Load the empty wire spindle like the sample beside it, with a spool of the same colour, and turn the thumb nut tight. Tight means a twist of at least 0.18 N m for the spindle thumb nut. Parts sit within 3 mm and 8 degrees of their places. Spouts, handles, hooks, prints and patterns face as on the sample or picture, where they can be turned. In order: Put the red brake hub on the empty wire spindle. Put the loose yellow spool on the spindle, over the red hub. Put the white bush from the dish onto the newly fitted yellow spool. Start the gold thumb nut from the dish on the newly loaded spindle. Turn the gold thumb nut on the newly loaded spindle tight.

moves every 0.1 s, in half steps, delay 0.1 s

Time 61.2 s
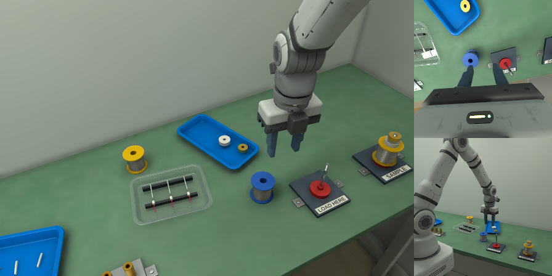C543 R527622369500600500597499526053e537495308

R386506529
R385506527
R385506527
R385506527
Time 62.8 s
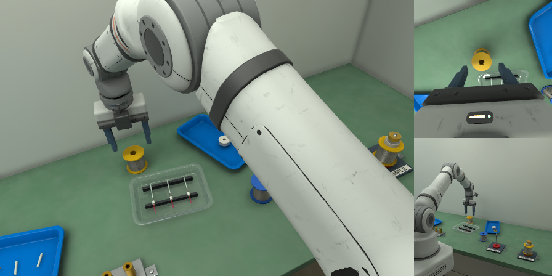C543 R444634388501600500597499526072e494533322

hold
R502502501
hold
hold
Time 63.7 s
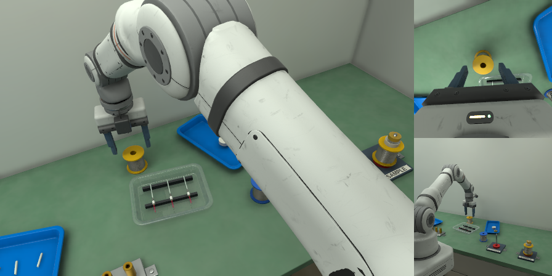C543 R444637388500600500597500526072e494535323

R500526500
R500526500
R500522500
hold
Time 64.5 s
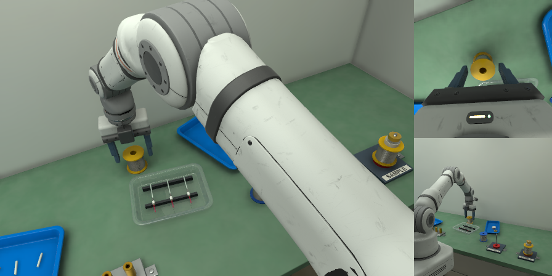C543 R444644388500600500597500526069e493539324

R500500500500500500500
hold
hold
R500500500500500500493
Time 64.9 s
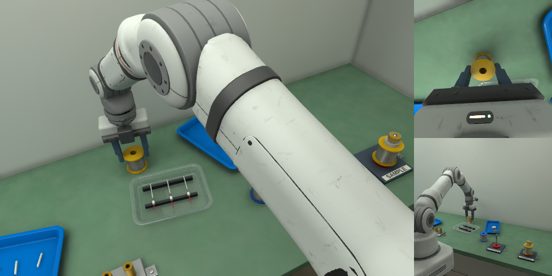C543 R444644388500600500597500526053e493539324

R500490500500500500493
R501476498
R511450497500500500504
R531426491
R558416487
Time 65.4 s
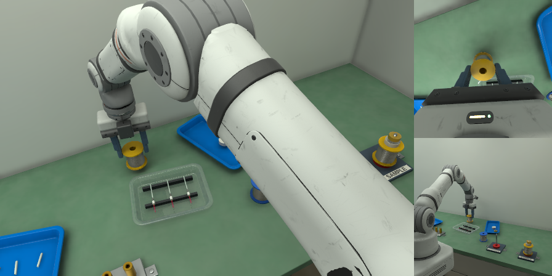C543 R445638388500600500597500526053e494536323

R585426479
R603444474
R611462472
R616472472
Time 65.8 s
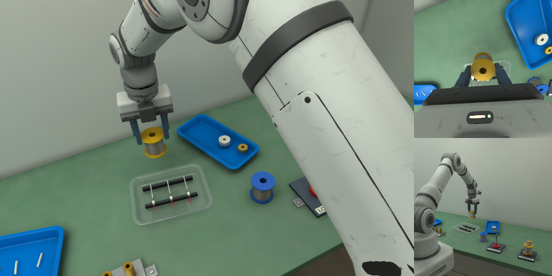C543 R462625384500600500597500526053e504518318

R617478473
R617478473
R617480470
R617480470
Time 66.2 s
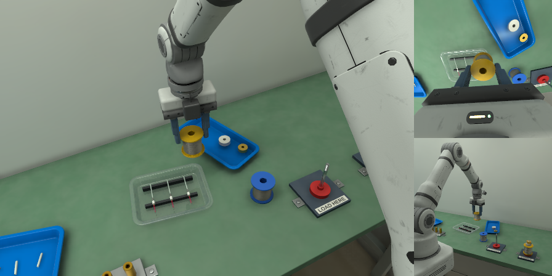C543 R489620378499600500597501526053e520503312

R617480470
R617478473
R617478473
R617480473
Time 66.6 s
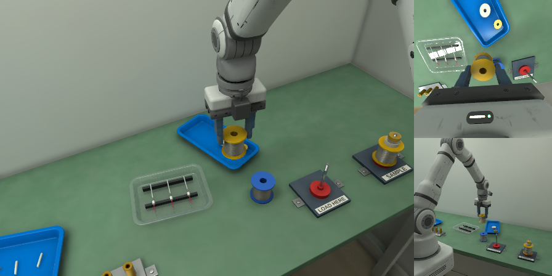C543 R510617373499600500597501526053e530496307

R617480470
R618480471
R618482471
R615488473
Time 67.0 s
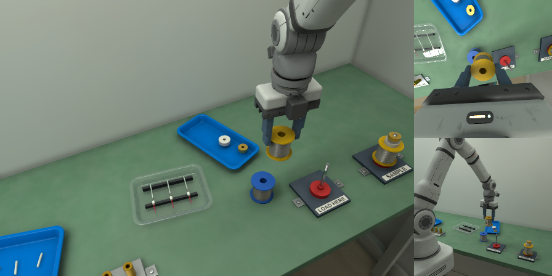C543 R533613367499600500597501526053e541490301

R609494475
R591504479
R561514486
R529518492
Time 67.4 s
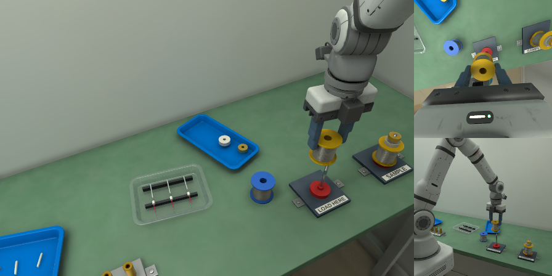C543 R555613362499600500597501526053e552488297

R509510500
R502500501
hold
hold
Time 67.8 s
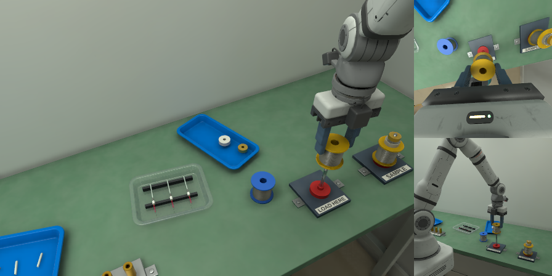C543 R556615361500600500597500526053e552488298

R500512500
R500528500
R500552500
R499570502
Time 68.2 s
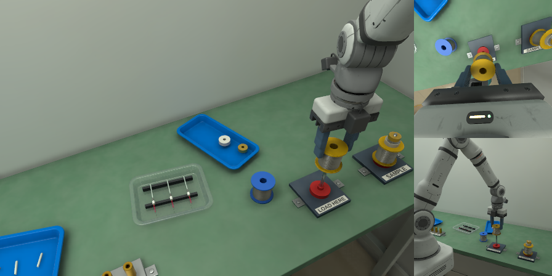C543 R556619362500600500597500526053e552489300

R500576500
R500570500
R500552500
R500536500
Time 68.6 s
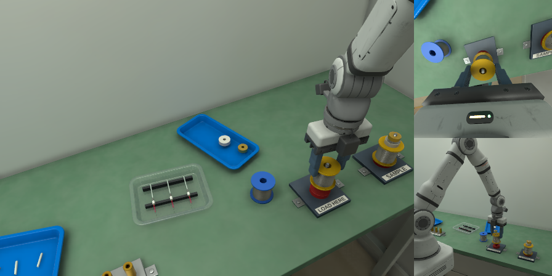C543 R556634362500600500597500526053e553496310

R500524500
R501518498
R500510500
hold
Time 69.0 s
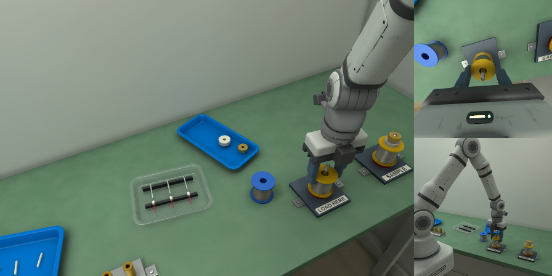C543 R556638362500600500597500526053e553499314

hold
R500504500500500500516
hold
hold
hold
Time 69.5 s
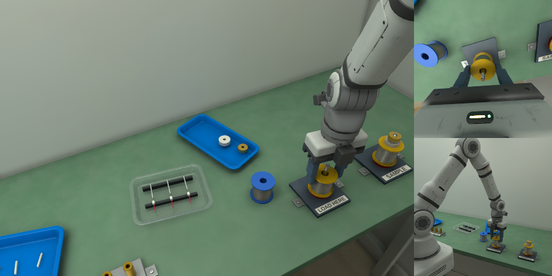C543 R556639362500600500597500526061e553500315

hold
hold
R500492500
R500480500
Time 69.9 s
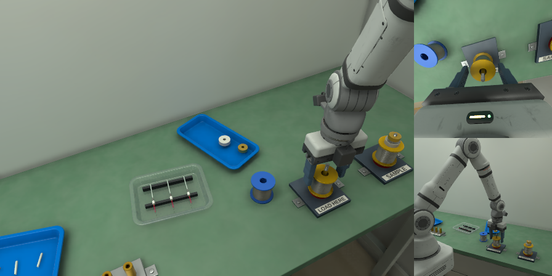C543 R556639362500600500597500526069e553500315

R499456497
R498428499
R489418508500502500500
R472428524500506500500
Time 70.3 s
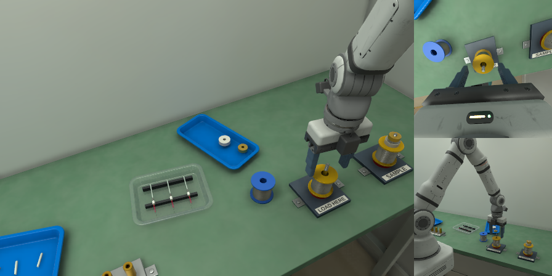C543 R556628362500600500597500526069e553495309

R449456543500508500500
R426484561500508500500
R415506569500508500474
R413518572500508500500
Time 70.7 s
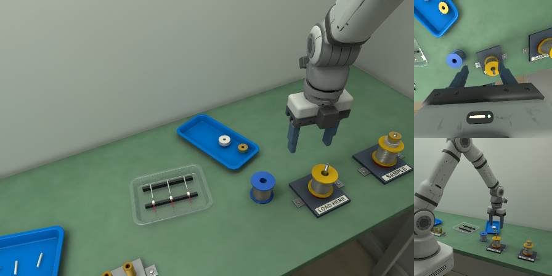C543 R542621373500600500598500520069e546495309

R414520571500508500500
R414522571502508501500
R414522571502508501500
R415522569501508503500
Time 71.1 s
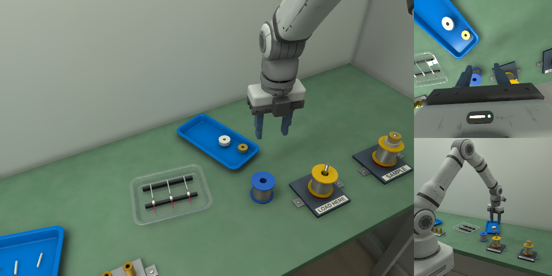C543 R525626387500600500599500514043e537505319

R415524569499506502500
R417528570502506501500
R425542563502508501500
R439558549502508501500
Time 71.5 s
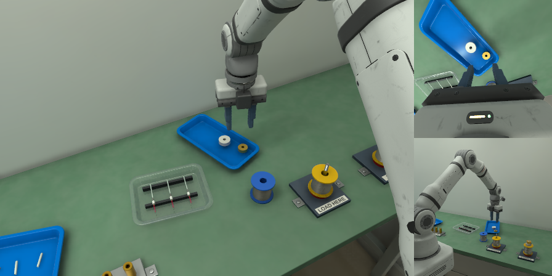C543 R510631400500600500599500510043e530514327

R459562533500506500500
R479550519500506500500
R495530506
R500514500
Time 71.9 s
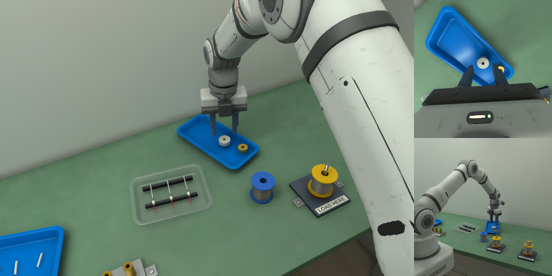C543 R502642406500600499600500505043e524528334

R501504498502500501500
hold
R500500500
R500500500
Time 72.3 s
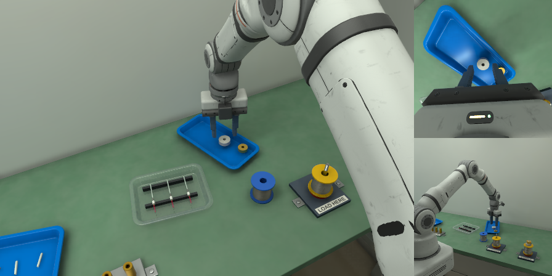C543 R502643405500600500600500505043e524528334

hold
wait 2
R500508500
R501516498
R501522498
